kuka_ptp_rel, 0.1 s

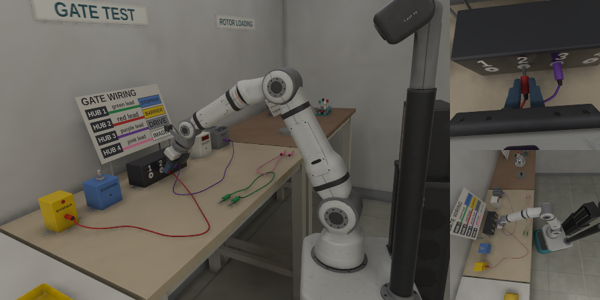R joints 15 20 99 -4 24 6, 686 -175 49, 59 -18 -79, -30 -95 0, 13. Torso joints 292. Base. Camera 144 885 463, 26 -92 -29, -96 -25 -8

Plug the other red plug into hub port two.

PTP_REL {A1 -0.01, A2 0.74, A3 -1.10, A4 0.05, A5 0.37, A6 -0.05}
GRIP(0.0)
